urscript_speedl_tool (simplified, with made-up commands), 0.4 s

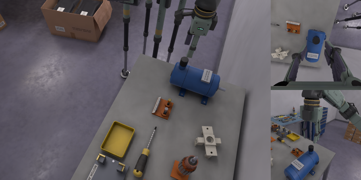R 223 537 533, 0 100 0, 22 0 98, 52. Camera 768, 3 84 54, 100 -4 0

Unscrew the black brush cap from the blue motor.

speedl(in_tool([0.010, 0.003, 0.082, 0.00, 0.00, 0.01]), a=5)
rq_move(155)
